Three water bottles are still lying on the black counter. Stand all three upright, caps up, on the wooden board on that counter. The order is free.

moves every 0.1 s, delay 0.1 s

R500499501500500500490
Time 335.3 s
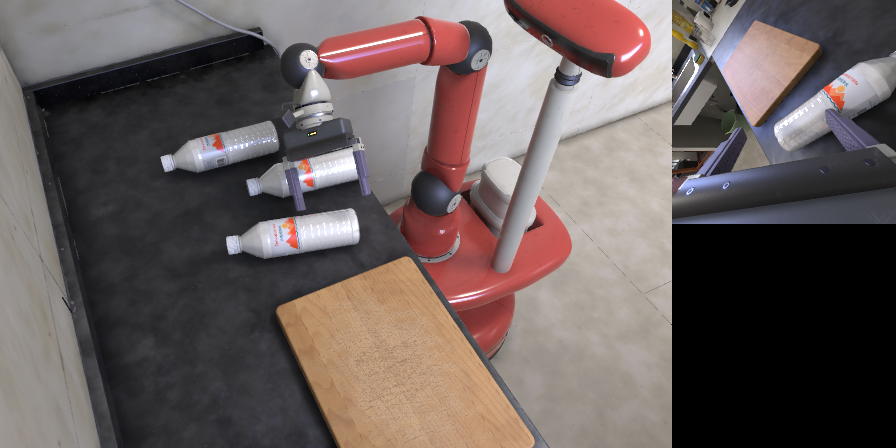C550 R496693420522564426408540506110e559673501

R500499501500499502500
R500498500499497505500
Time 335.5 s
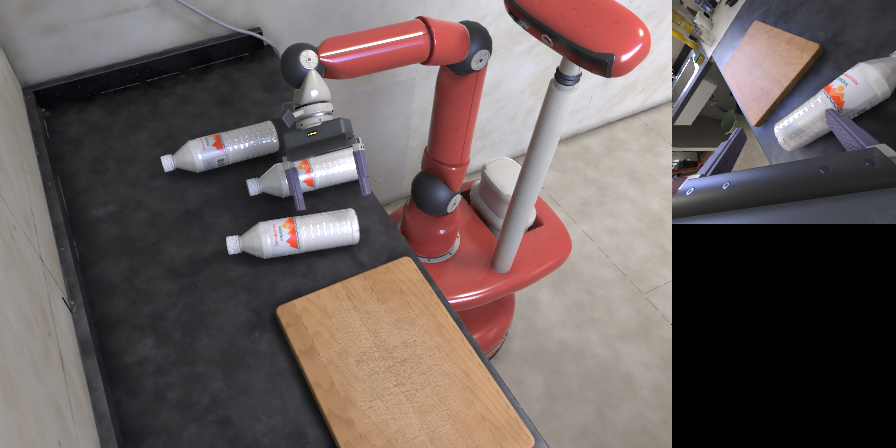C550 R496693420522564426408539506103e559673501

R500497500499493511500
R500497500498488517500
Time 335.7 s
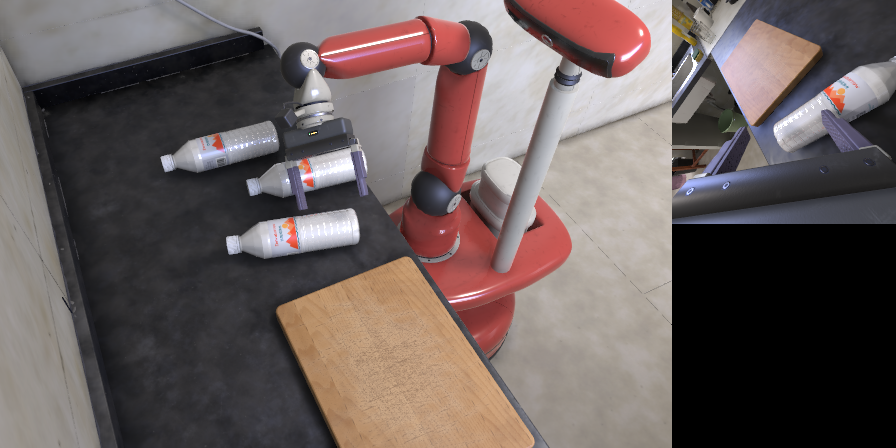C550 R496693420522564427406535503100e559673501

R499498500498483523500
R499498500498479528500
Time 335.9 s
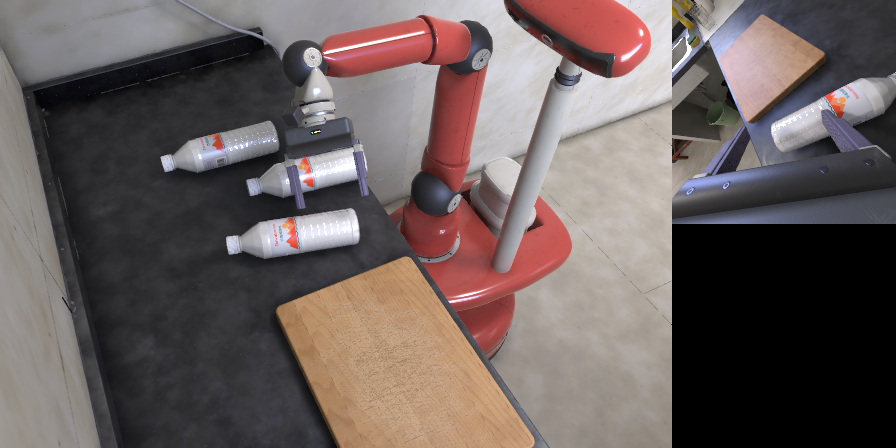C550 R496693419520566428403522494100e560673502

R499498500499477531500
R499498501499476531500
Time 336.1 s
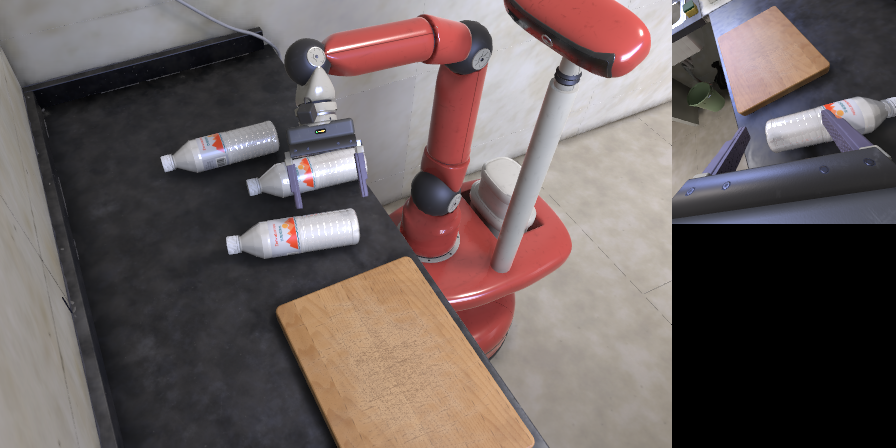C550 R496692419517569430402501478100e560673502

R499499501500475531500
R498498501500475530500
